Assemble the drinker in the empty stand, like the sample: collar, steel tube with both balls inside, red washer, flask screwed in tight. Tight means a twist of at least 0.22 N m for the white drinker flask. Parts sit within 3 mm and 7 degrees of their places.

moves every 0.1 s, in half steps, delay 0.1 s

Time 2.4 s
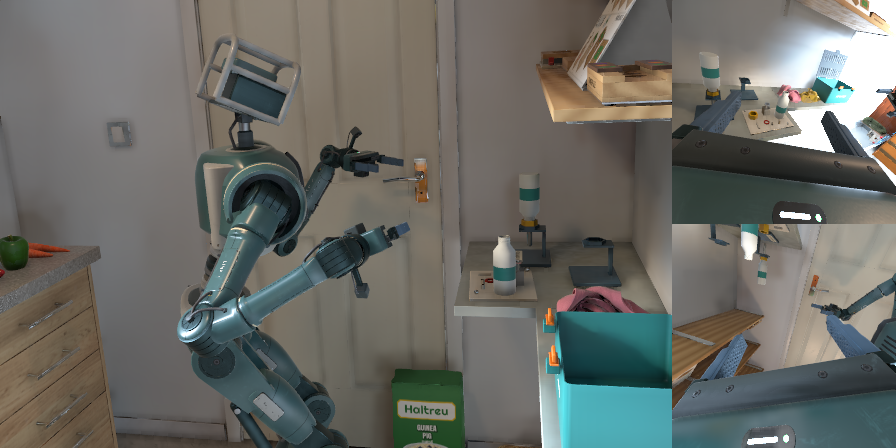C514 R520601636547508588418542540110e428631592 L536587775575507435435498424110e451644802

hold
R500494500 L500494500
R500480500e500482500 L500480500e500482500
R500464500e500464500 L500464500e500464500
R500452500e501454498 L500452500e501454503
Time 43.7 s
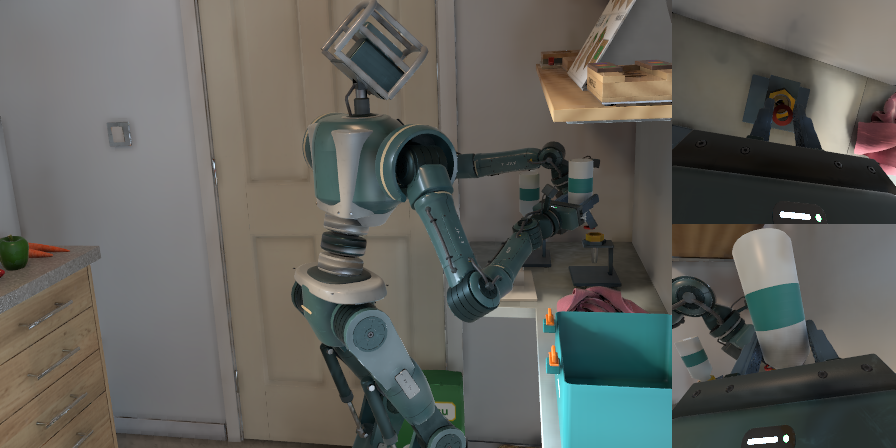C514 R648599693579474556558500419055e562626602 L667627725548587490481500402027e571586758

L510510502
L502506502
L500504500
hold
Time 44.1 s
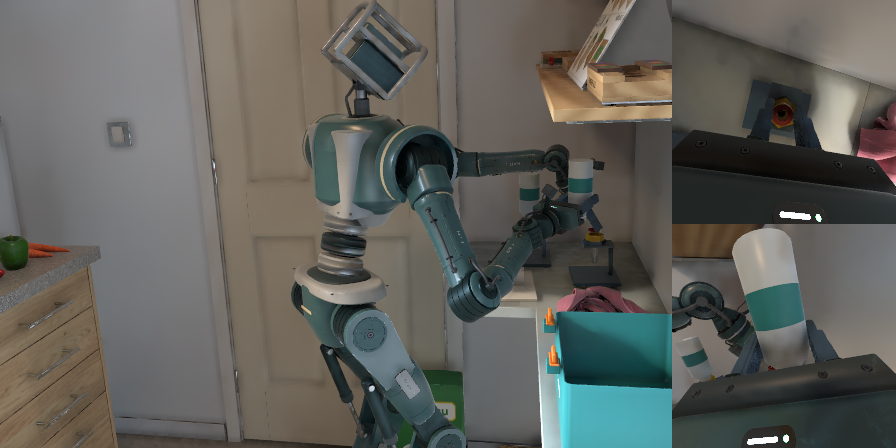C514 R648599693579474556558500419055e562626602 L668629726549587491482500402027e571586757

hold
L502502500
L502504498
L502506498
L502504498500500500509
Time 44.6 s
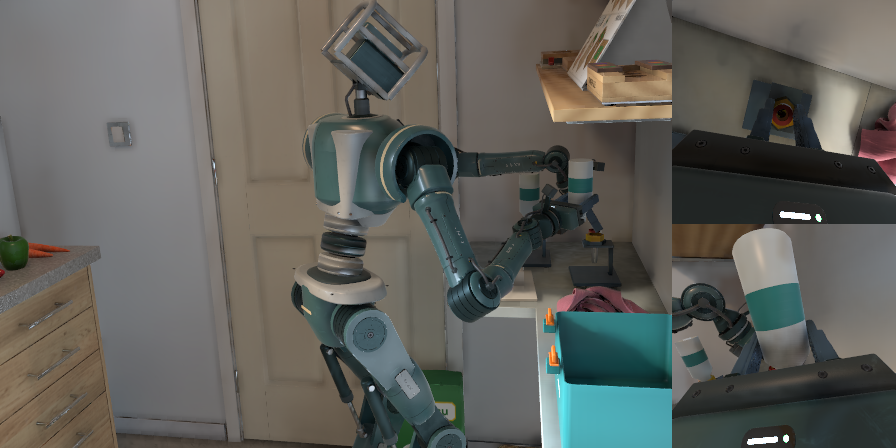C514 R648599693579474556558500419055e562626602 L669629725549587491482500402027e571585756

hold
L500500500
hold
L500502502
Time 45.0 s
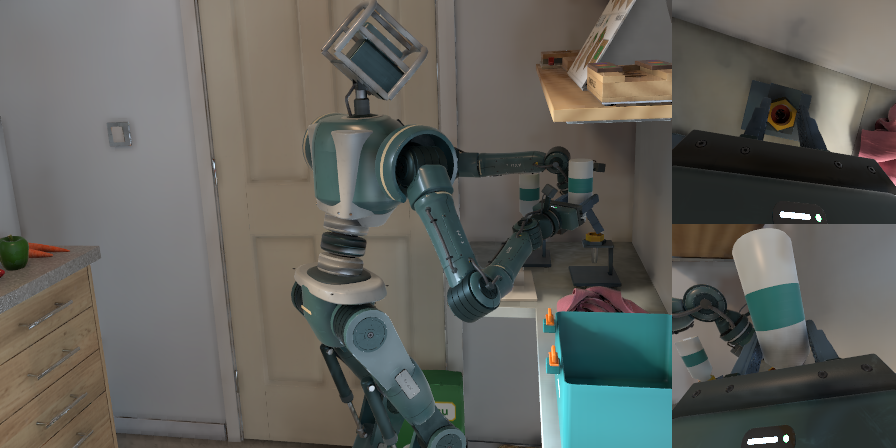C514 R648599693579474556558500419055e562626602 L669630725549587491482500402036e571585756

hold
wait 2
L483484507
L465468516
L441462526
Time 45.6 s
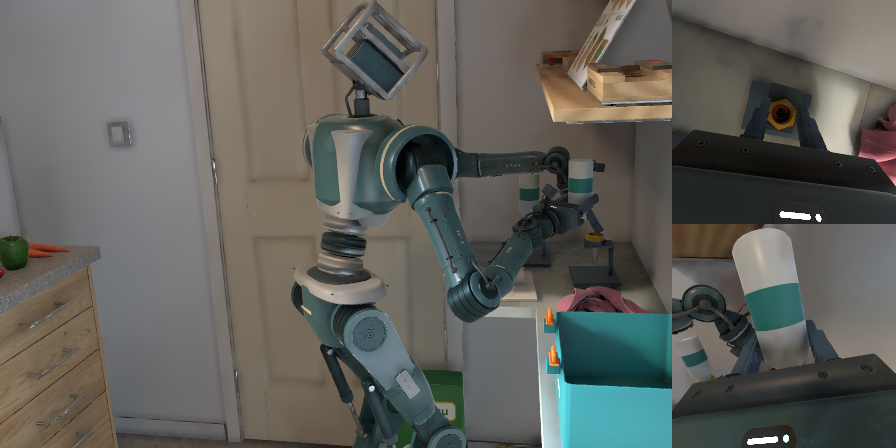C514 R648599693579474556558500419055e562626602 L667628726549587491482500402036e570588762

R503502505500502500500 L423466531
R516512523502510500500 L408474537
R528524548502518500500e526538570 L401482542
R537532567502522502500 L397490545
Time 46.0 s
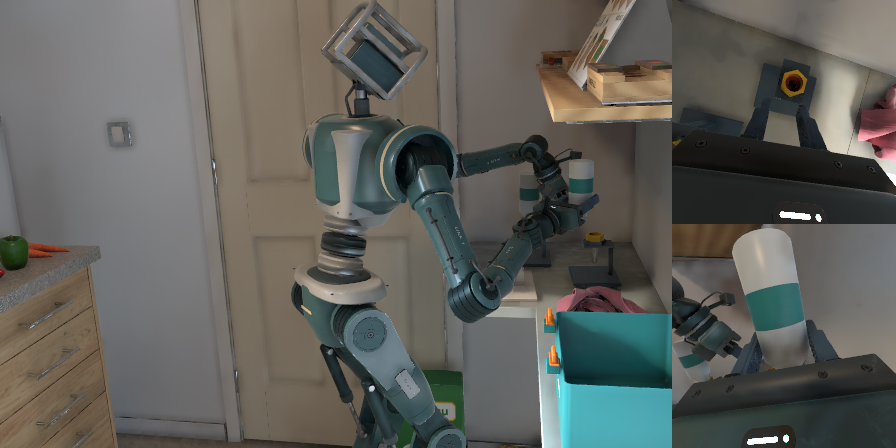C514 R650600696581474552554501416055e565631609 L650621733550586491482500402036e562595782

R540536574502522502500 L397498545
R541536576500520502500 L395504543e435536570
R539536578498518502500 L395508543
R538534574498514502500 L395510543
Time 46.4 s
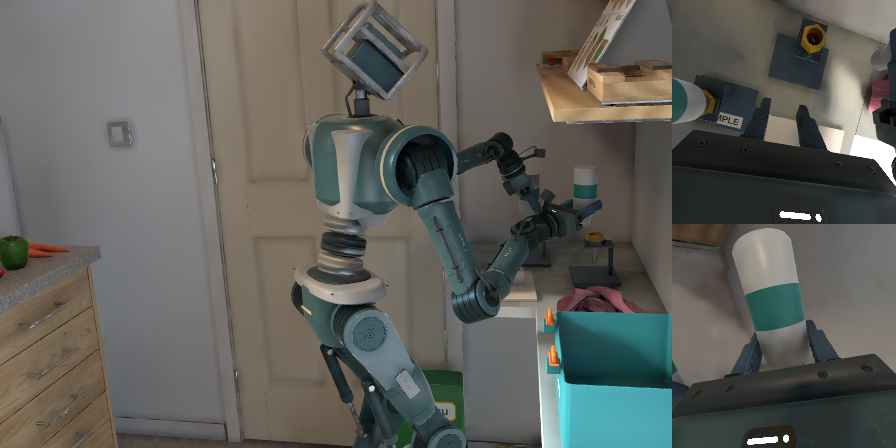C514 R659608712588474539541502409055e569639633 L629620743550586491482500402036e549602798

R537534565498512500500 L397510543
R534526551498508498500 L404508540
R528518535498504498500 L415504536
R521510520498502500500 L437502525
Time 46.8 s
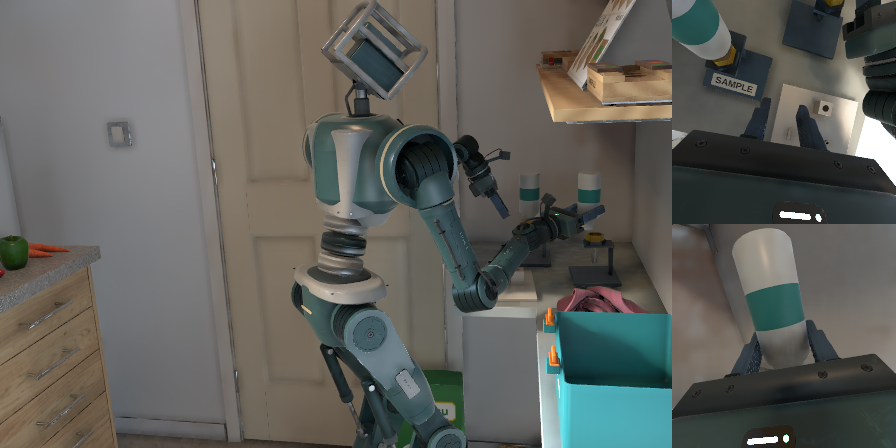C514 R666614725591474532533501406055e573639648 L608622751550586491482500402036e534605809

R513506508 L459500515
R506504501 L480502509
hold
L500500500
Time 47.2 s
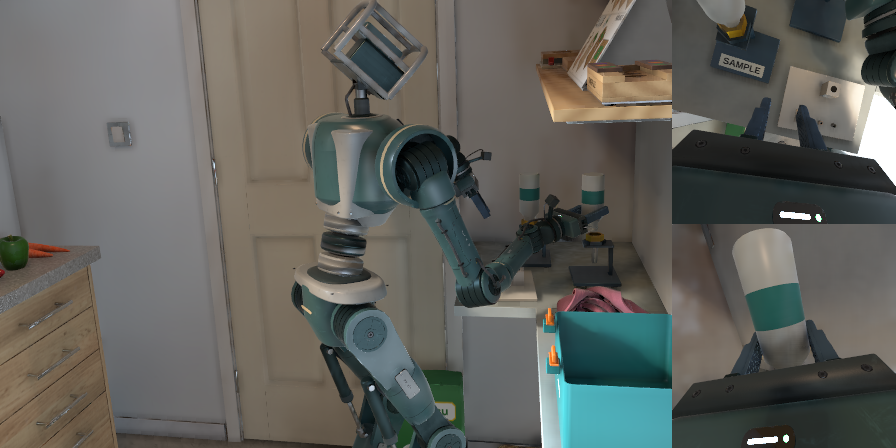C514 R669615726591474532533500406055e574639649 L601622755549587491482500402036e529605812

hold
hold
hold
R502500500
R506504503
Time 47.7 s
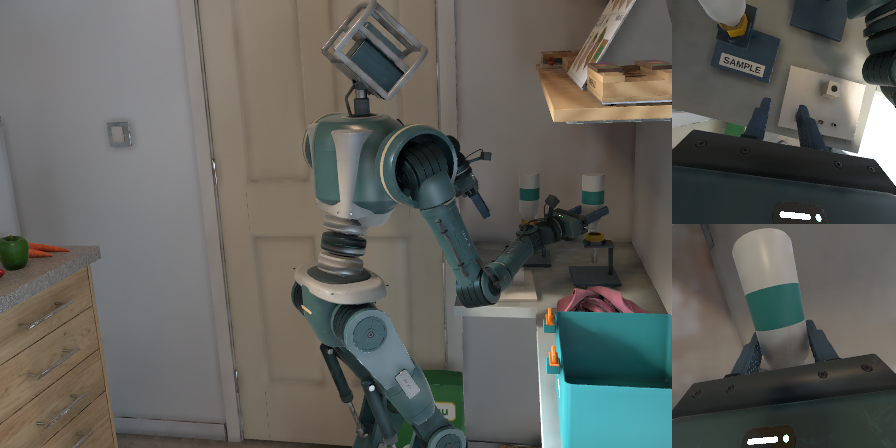C514 R669615726591474532533500406055e574639649 L601622754549587491482500402036e529605812

R507506505
R505506505
R506506503
R508506503
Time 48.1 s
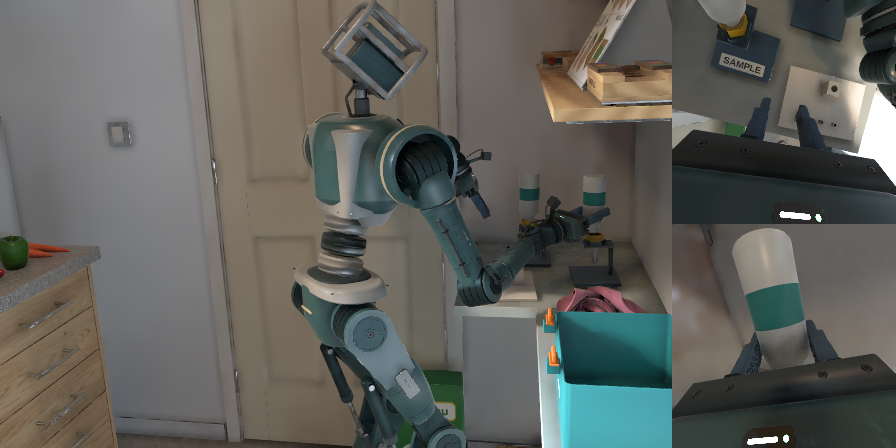C514 R670616727591474532533500406055e575638650 L601622754549587491482500402036e529605812

R508508503
R504508503
R500508502
R500508500
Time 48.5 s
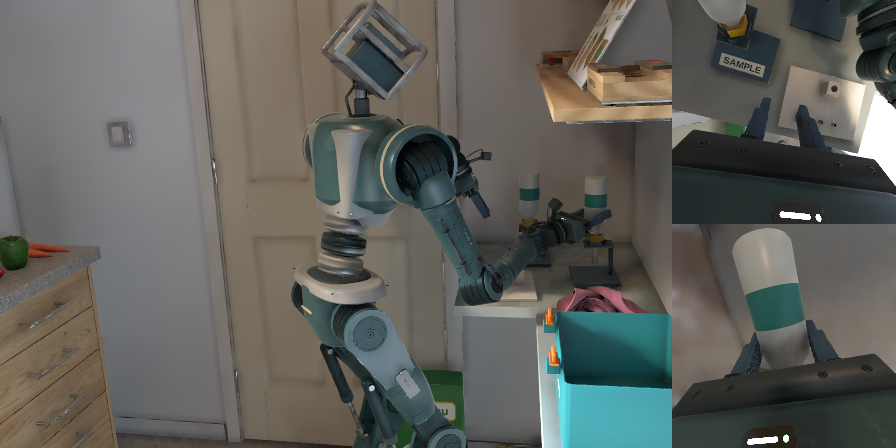C514 R671618728591474532533500406055e575638651 L601622754549587491482500402036e529605812

R500508500
R500508500
R500504500500500500517
hold
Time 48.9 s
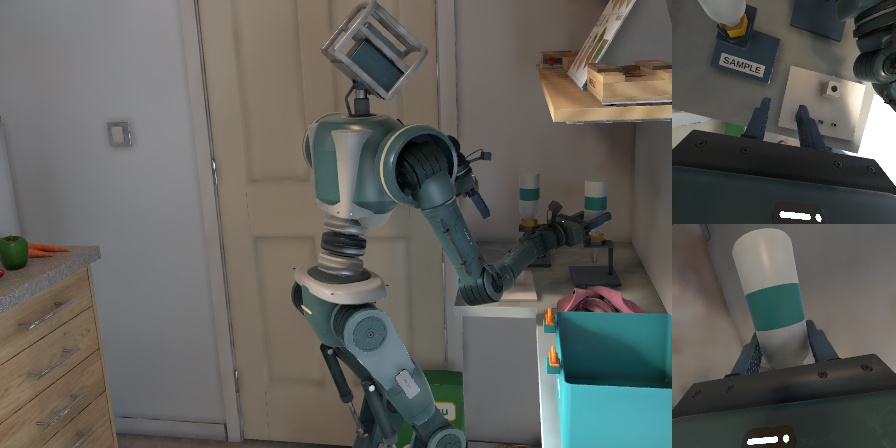C514 R671619728591474532533500406059e575638651 L601622754549587491482500402036e529605812

hold
hold
hold
hold
R479508492
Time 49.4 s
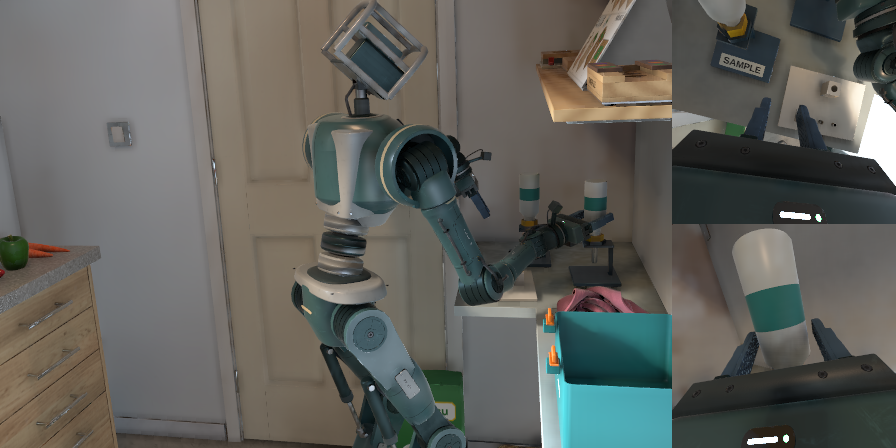C514 R671619728591474532533500406072e575638651 L601622754549587491482500402036e529605812

R456514484
R443516480496500499500
R441512479492502497500
R445504478480506488500e470508462
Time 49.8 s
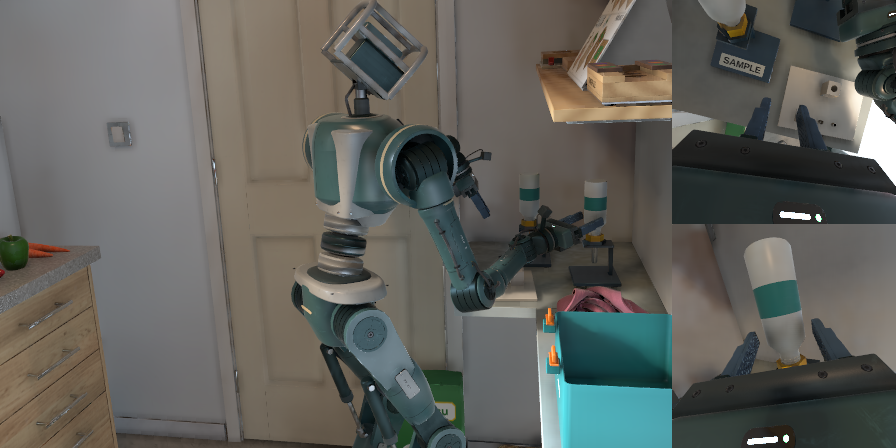C514 R660622724591474532533497406072e568641645 L601622754549587491482500402036e529605812

R453494480463510481503e478504464
R462486485444514474500
R470480489432516472500
R479478492430516473500
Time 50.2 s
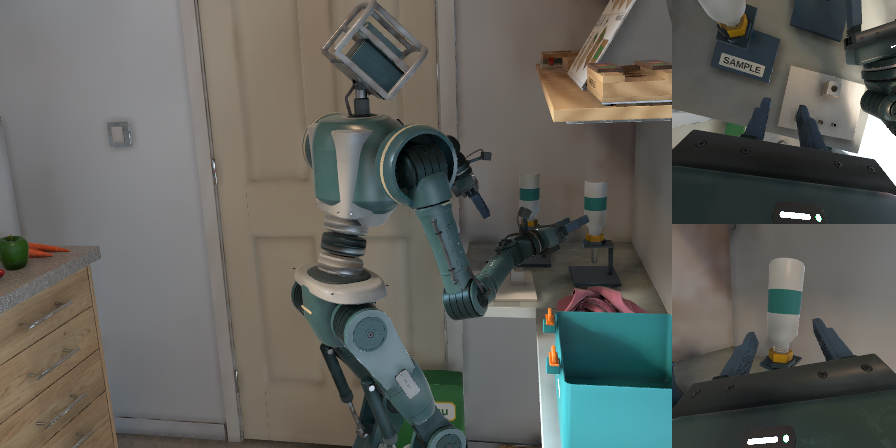C514 R652620721590472534520459411075e564641638 L601622754549587491482500402036e529605812

R485480495429516475500
R490484498433514478500
R494486501434514482503
R496488501438512485500e517494487
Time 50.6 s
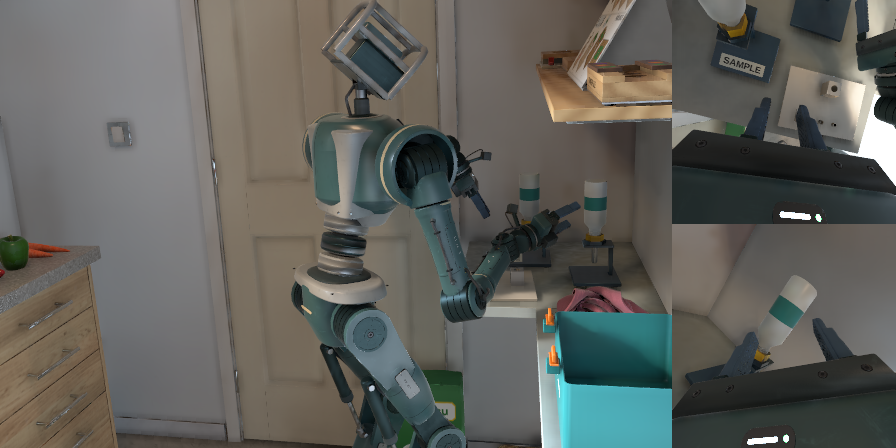C514 R649616720589475538503419441077e563641635 L601622754549587491482500402036e529605812

R497490504439510489500e527490484
R499492504437510491500e535486484
R501492504434510493500
R501492504432508494500
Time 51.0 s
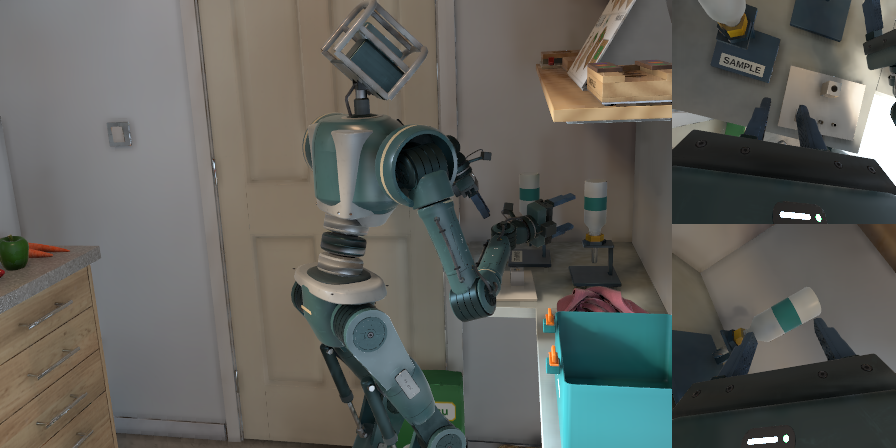C514 R649614721591487539494402482078e570638632 L601622754549587491482500402036e529605812

R501492504427504497500
R503492505423502501500
R503492505418498502500
R505492505416492506500
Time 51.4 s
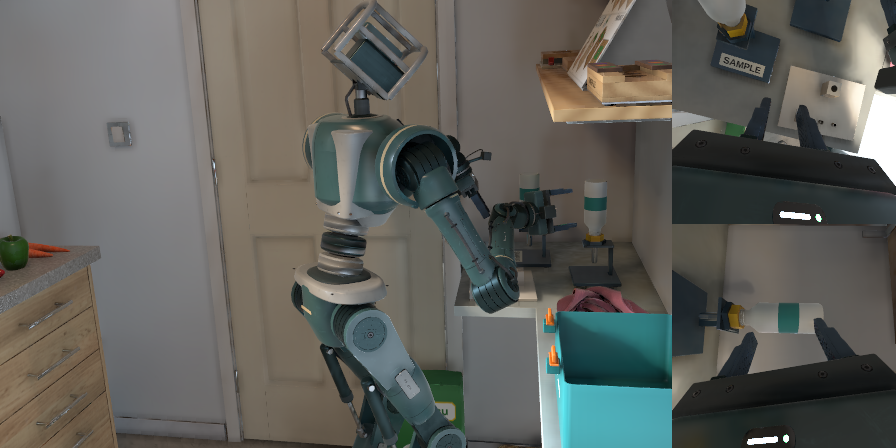C514 R649612722592509539493407536078e583631631 L601622754549587491482500402036e529605812

R506490503415486511500
R506484503414478515500
R508480501416470518500
R510476500422462519500
